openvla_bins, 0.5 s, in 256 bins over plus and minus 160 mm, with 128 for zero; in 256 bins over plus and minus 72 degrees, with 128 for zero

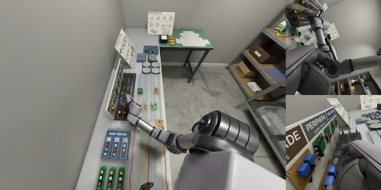R -185 51 826, -74 25 62, 14 -85 51, 24, tips 16 20 108, 23 73 109, 5 45 63, -12 43 56, -28 40 51. L 51 448 390, 92 -39 -1, 28 69 -67, 96, tips 15 12 123, 26 -105 124, 5 -106 125, -16 -106 122, -40 -102 103. Base. Head -57 57. Camera 805, 0 -54 -84

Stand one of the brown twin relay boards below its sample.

121 132 137 130 127 127 24 128 128 128 128 128 128 128 128 128 128 128 128 128 128 128 128 128 128 128 128 128 255 128 128 128 128 128 128 128 128 128 128 128 128 128 128 128 128 128 128 128 128
